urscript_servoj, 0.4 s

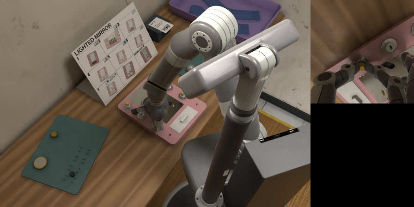R joints -30 21 3 138 -18 20 42, 378 194 57, 9 0 -100, 100 -2 9, 6, tips 0 -16 175, 30 95 177, 0 13 176, -30 106 172. Torso joints 734. Base. Camera -357 430 1270, 55 -18 -81, -31 -95 0
servoj([-0.5322, 0.3662, 0.0545, 2.4122, -0.3173, 0.3472, 0.7355])
rq_move(245)
set_thumb([0.000, -0.016, 0.175])
set_index([0.030, 0.095, 0.177])
set_middle([0.000, 0.013, 0.176])
set_ring([-0.030, 0.106, 0.172])
set_torso([0.734])
set_base([0.000, 0.000, 0.0000])

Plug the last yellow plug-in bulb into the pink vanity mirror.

servoj([-0.5300, 0.3626, 0.0569, 2.4114, -0.3164, 0.3531, 0.7308])
rq_move(250)
set_thumb([0.000, -0.017, 0.174])
set_middle([0.000, 0.013, 0.177])
set_ring([-0.030, 0.107, 0.172])
